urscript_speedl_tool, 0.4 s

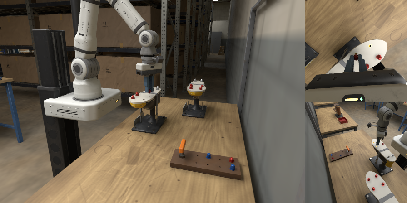R -14 226 902, 1 100 0, -81 1 -59, 13. Camera 442, 0 30 95, 100 0 0

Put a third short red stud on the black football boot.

speedl(in_tool([0.001, 0.000, 0.035, -0.01, -0.01, 0.00]), a=5)
rq_move(255)
